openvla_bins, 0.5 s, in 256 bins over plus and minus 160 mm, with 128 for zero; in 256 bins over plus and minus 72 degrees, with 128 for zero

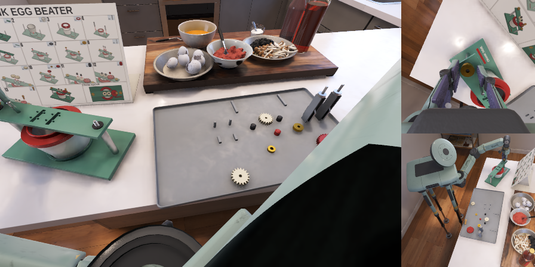R -501 -78 414, 0 64 77, 70 -55 45, 38. Base. Head -40 50. Camera 422, 0 -64 -77

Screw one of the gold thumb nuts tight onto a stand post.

128 127 128 128 61 47 81 128 128 128 128 128
